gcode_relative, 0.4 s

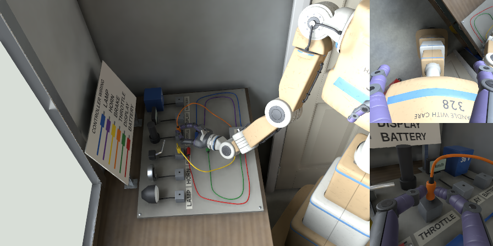R 262 -656 931, 9 -98 -17, -100 -9 1, 9, tips 0 -14 145, 0 12 145. L 284 -2 1446, 0 0 -100, 0 -100 0, 126, tips 0 75 146, 0 -74 147. Base. Camera 851 -1 2090, -42 -45 -79, -63 77 -10

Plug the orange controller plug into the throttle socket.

T1 G91 G1 X-0.4 Y0.5 Z-2.7 A0.0 B0.0 C0.0 S0.0
T1 M100 (thumb) 0.0 4.5 -1.5
T1 M100 (index) 0.0 -6.1 -2.7
